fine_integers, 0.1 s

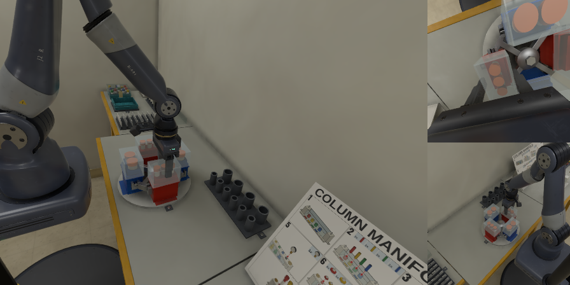R 389 -64 931, 0 0 -100, 0 100 0, 59. Base. Camera 195 -583 1363, 50 70 -50, 85 -50 15
38900,-6398,93068,27,31374,37,5918,0,0,0

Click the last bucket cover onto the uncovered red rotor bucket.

38938,-6459,93524,35,31479,-33,5016,4,6,1
